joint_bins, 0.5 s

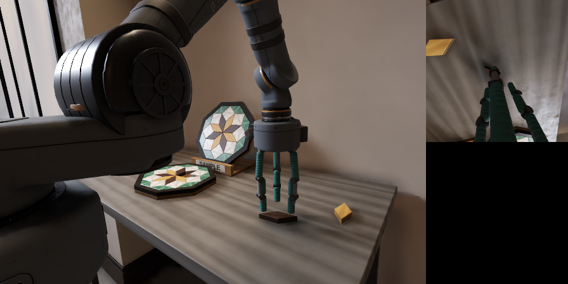R joints 34 -38 39 111 -9 35 57, 545 -60 47, 0 0 -100, -88 -48 0, 56. Torso joints 768. Base. Camera 70 -322 317, 70 68 -21, 69 -72 -6

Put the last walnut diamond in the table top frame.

130 127 136 130 133 114 129 112 128 128 128 128
